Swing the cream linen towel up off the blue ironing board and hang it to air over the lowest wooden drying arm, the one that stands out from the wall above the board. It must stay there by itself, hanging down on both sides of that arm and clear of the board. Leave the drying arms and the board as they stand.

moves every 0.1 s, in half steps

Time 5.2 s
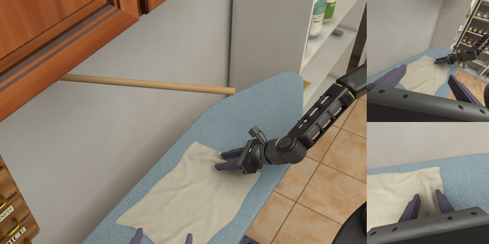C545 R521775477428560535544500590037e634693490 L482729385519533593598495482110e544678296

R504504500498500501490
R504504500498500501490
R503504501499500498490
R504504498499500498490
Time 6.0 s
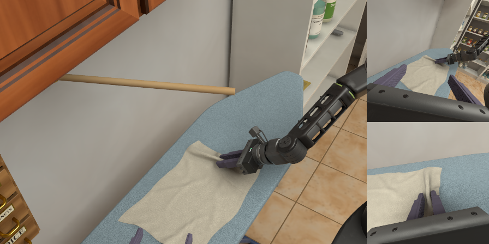C545 R521775477428560535544500590018e635694490 L482729385519533593598495482110e544678296

R502504499499500498491
R503504501497500499491
R504504500498500501491
hold
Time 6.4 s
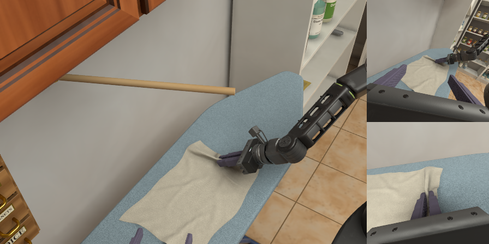C545 R521775477428560535543500590008e635694490 L482729385519533593598495482110e544678296

hold
hold
R504504498
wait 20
R493484499
R481458503
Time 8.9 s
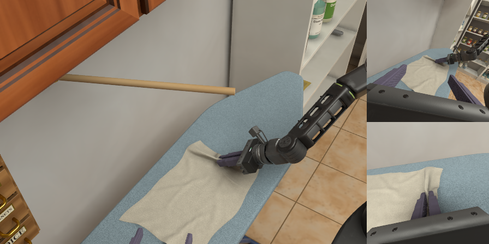C545 R520774477428560535544500590008e635693489 L482729385519533593598495482110e544678296

R472430506501500502495
R464414505e498456474
R463406506501500502500e498456471
R463404508501500502500e498458471
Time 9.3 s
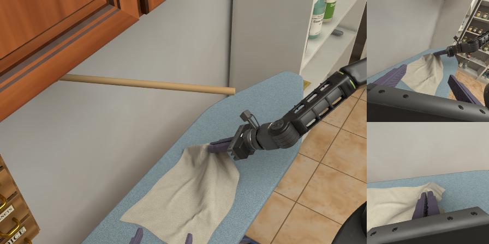C545 R513757479427559535544500590002e634683484 L482729385519533593598495482110e544678296

R463406506502498504500
R464406505
R469404505502500504500
R471402504502498504500
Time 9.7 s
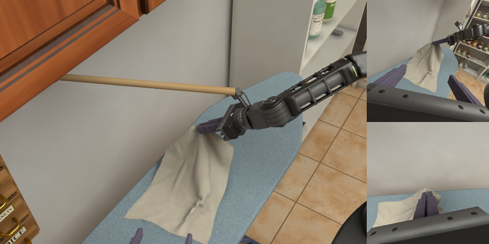C545 R504736480426557535543500590002e634675477 L482729385519533593598495482110e544678296

R473404505502498504500e499486485
R477402503500498504500e497490490
R481400503500496504500e497490490
R483400502502496504500e494492489
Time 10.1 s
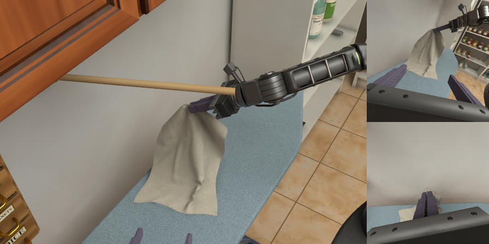C545 R498714481424555534541500591002e633672474 L482729385519533593598495482110e544678296

R487400500502496504500e493494490
R491400500502496504500e492494493
R495398498503494505500
R496400497503494505500
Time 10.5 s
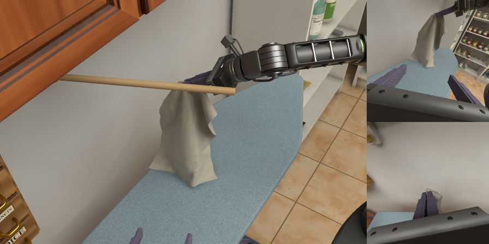C545 R496692481421553532537500593002e632670472 L482729385519533593598495482110e544678296

R498400496502494504500
R499398498502494504500
R501402497500494504500
R503410496500494504500
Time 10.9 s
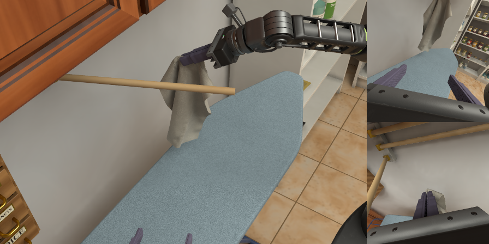C545 R495670480419551528533500594002e627669470 L482729385519533593598495482110e544678296

R503426496502496504500
R502444499501498502500
R503470501501498502500
hold
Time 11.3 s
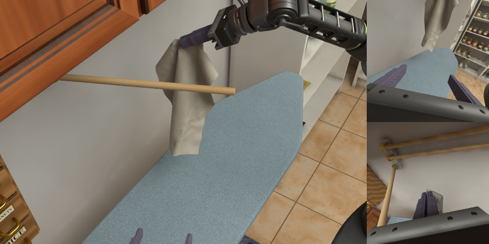C545 R495658480417550526530500595002e623668467 L482729385519533593598495482110e544678296

hold
hold
hold
hold
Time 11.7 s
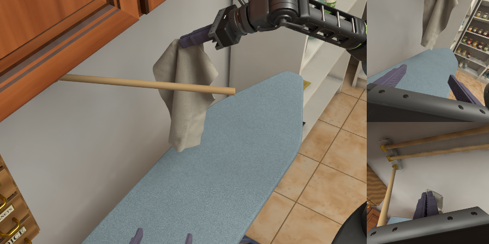C545 R495658480417549526530500595002e623668467 L482729385519533593598495482110e544678296

R490492481500496500500
R476486458500490500500
R464482440500488500500
R456480426500486500500
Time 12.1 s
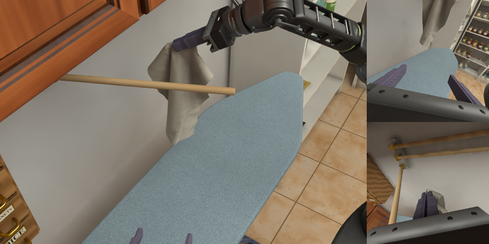C545 R489655472416550521524500597002e616669464 L482729385519533593598495482110e544678296

R458480416500486500500
R461484414500488500500
R468488413500492500500
R473496410
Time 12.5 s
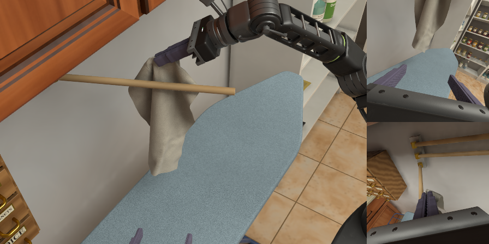C545 R479652453415551513516500599002e604670454 L482729385519533593598495482110e544678296

R477502410
R483508412499502503500
R486522414499506503500
R490536421501506502500
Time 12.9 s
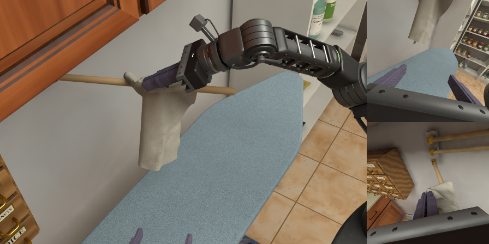C545 R474655433415550515518500598002e598669445 L482729385519533593598495482110e544677296

R494558438501506502500
R499574460499508503500e499508516
R501576481498506501500
R503568494500504500500
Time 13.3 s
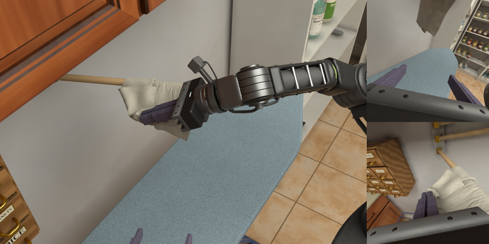C545 R473670423415549520523500597002e598670447 L482729385519533593598495482110e545678297

R504552500
R504536503
R504518503
hold
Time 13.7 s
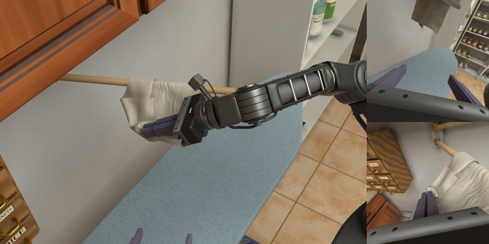C545 R472679423415549521524500597002e600671450 L482729385519533593598495482110e545678297

hold
hold
hold
R504498500
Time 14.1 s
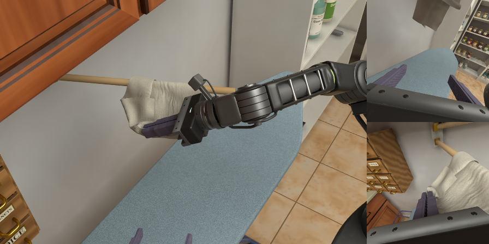C545 R473679423415549521524500597002e600671450 L482729385519533593598495482110e545678297

hold
hold
hold
hold
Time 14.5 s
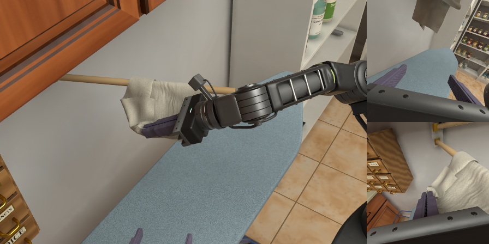C545 R473679423415549521524500597002e600671450 L482729385519533593598495482110e545678297

R506498499498500501540
R506498499498500501540
R506498499500500500540
R508498498500500500540
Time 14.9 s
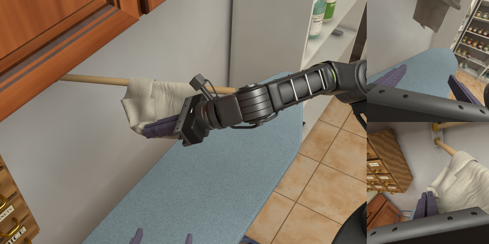C545 R473679422415549521524500597004e600670451 L482729385519533593598495482110e545678297

R509498495500500500540
R511496494500500500540
R526496484500500500540
R546496471499500498540
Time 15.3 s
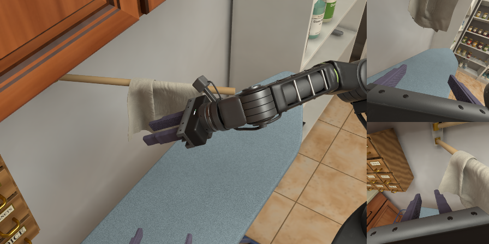C545 R476679420415549521524500597040e602669451 L482729385519533593598495482110e545678297

R566494458500500496540
R578494447500500496540
R578496447498500496540e540468486
R571496454498500496540e540470481
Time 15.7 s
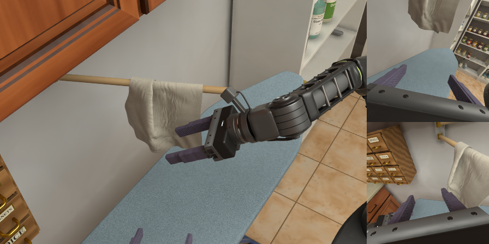C545 R491678409417551521524500597075e610663449 L482729385519533593598495482110e544678296

R554496465500500496535e533474480
R539498475500500496500e524480481
R523498488e514490488
hold
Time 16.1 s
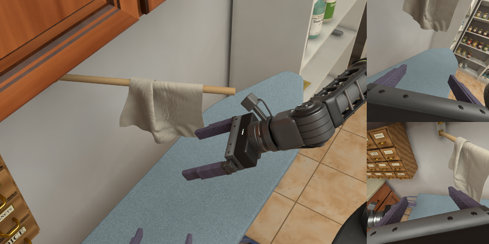C545 R499678403418553521524500597110e617659446 L482729385519533593598495482110e544678296

hold
hold
hold
hold
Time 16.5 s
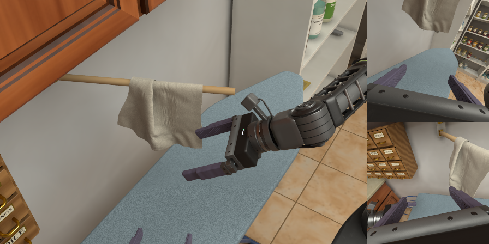C545 R499678403418553521524500597110e616659446 L482729385519533593598495482110e544678297

hold
hold
hold
hold
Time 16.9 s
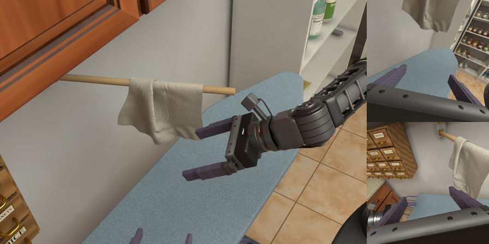C545 R499678403418553521524500597110e616659446 L482729385519533593598495482110e544678297

hold
hold
hold
hold
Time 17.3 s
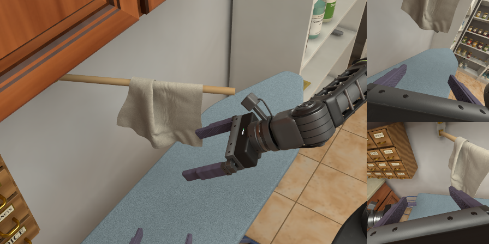C545 R499678403418553521524500597110e616659446 L482729385519533593598495482110e544678297

hold
hold
hold
hold
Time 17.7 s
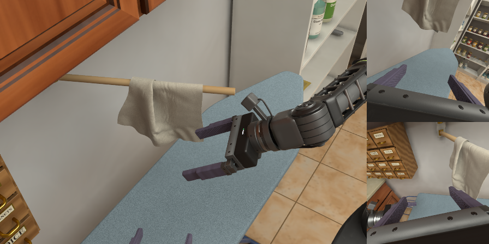C545 R499678403418553521524500597110e616659446 L482729385519533593598495482110e544678297

hold
hold
hold
hold
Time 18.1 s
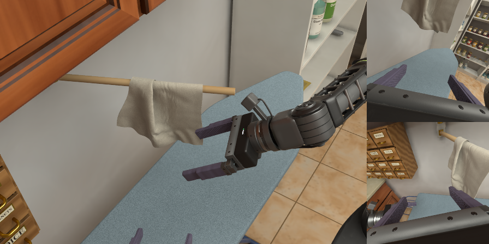C545 R499678403418553521524500597110e616659446 L482729385519533593598495482110e544678297

hold
hold
hold
hold
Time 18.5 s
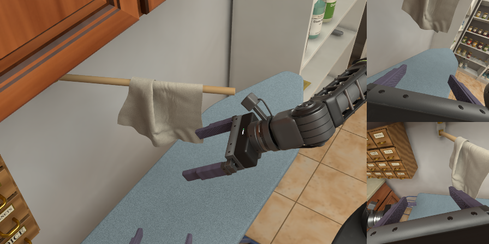C545 R499678403418553521524500597110e616659446 L482729385519533593598495482110e544678297

hold
hold
hold
hold
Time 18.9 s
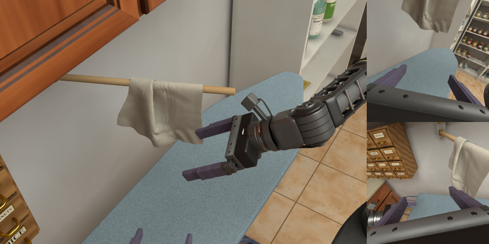C545 R499678403418553521524500597110e616659446 L482729385519533593598495482110e544678297

hold
hold
hold
hold
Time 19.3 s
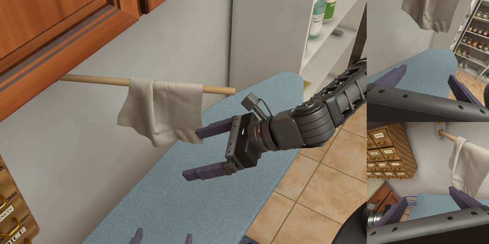C545 R499678403418553521524500597110e616659446 L482729385519533593598495482110e544678297

hold
hold
hold
hold
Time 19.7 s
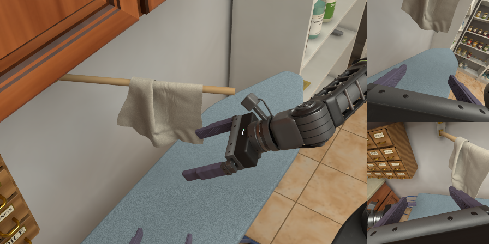C545 R499678403418553521524500597110e616659446 L482729385519533593598495482110e544678297

done
